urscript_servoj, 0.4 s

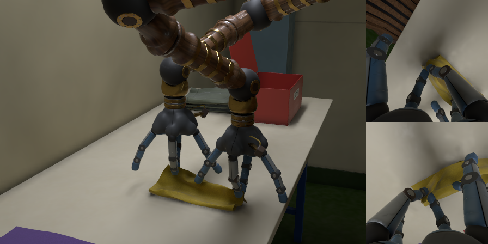R joints 33 72 -111 102 66 -74 -29, 593 -63 65, 0 0 -100, -26 97 0, 0, tips 0 -8 180, 123 0 175, 0 9 179, -116 0 177. L joints 12 84 -130 120 61 -60 21, 390 -25 48, 0 0 -100, 12 99 0, 0, tips 0 12 182, 115 0 177, 0 -6 181, -124 0 174. Torso joints 453. Base. Camera 93 1127 589, 36 -89 -29, -93 -37 -1
servoj([0.5728, 1.2497, -1.9347, 1.7829, 1.1588, -1.2995, -0.5032]) # right
rq_move(255) # right
set_thumb([0.000, -0.008, 0.180]) # right
set_index([0.123, 0.000, 0.175]) # right
set_middle([0.000, 0.009, 0.179]) # right
set_ring([-0.116, 0.000, 0.177]) # right
servoj([0.2102, 1.4575, -2.2647, 2.0985, 1.0636, -1.0548, 0.3720]) # left
rq_move(255) # left
set_thumb([0.000, 0.012, 0.182]) # left
set_index([0.115, 0.000, 0.177]) # left
set_middle([0.000, -0.006, 0.181]) # left
set_ring([-0.124, 0.000, 0.174]) # left
set_torso([0.453])
set_base([0.000, 0.000, 0.0000])

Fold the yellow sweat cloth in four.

servoj([0.5160, 1.2553, -1.9001, 1.7526, 1.1844, -1.3166, -0.5251]) # right
set_thumb([0.000, 0.015, 0.164]) # right
set_index([0.129, 0.000, 0.170]) # right
set_middle([0.000, -0.023, 0.155]) # right
servoj([0.2493, 1.4766, -2.2675, 2.1263, 1.0666, -1.0537, 0.3883]) # left
set_thumb([0.000, -0.015, 0.164]) # left
set_index([0.116, 0.000, 0.177]) # left
set_middle([0.000, 0.029, 0.157]) # left
set_ring([-0.123, 0.000, 0.174]) # left
set_base([0.000, 0.000, -0.0002])
